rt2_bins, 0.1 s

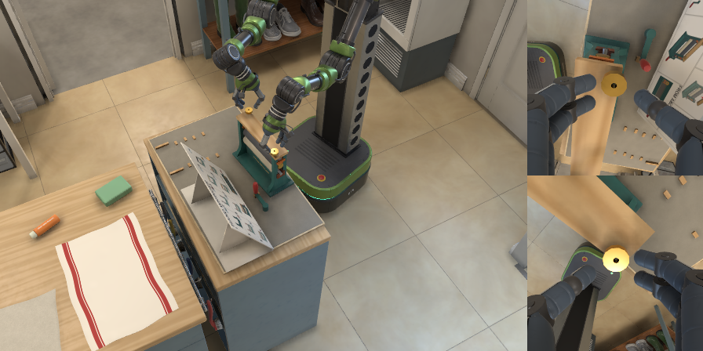R 627 121 1135, 0 0 -100, 60 -80 0, 36, tips 0 -27 145, 12 26 147, -12 26 147. L 705 343 1138, 0 0 -100, 100 -6 0, 37, tips 0 27 145, 12 -26 147, -12 -27 147. Base. Camera 1569 1249 2571, -41 -46 -79, -73 68 -2

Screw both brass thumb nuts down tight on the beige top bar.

0 128 128 122 128 128 128 197 128 128 128 128 128 128 128 128 128 128 128 123 128 128 128 195 128 128 128 128 128 128 128 128 128 128 128 128
